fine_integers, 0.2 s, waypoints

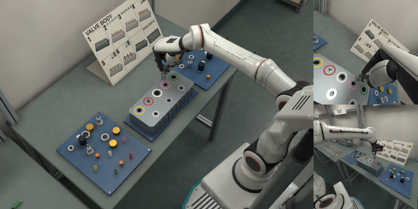R 600 48 179, 4 2 -100, 98 20 5, 0, tips 21 53 177, 23 76 179, 9 64 89, -15 61 79, -31 59 72. Base. Camera -111 679 1224, 45 -38 -81, -64 -77 0
59974,4797,17903,19709,24196,679,0,2077,5328,17653,2314,7560,17884,892,6393,8926,-1461,6094,7928,-3115,5940,7250,0,0,0

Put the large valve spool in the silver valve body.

60227,61,17022,19672,24133,643,0,2227,6688,17187,2536,6150,17327,891,6334,8949,-1454,6075,7901,-3048,5932,7266,-11,-11,-1
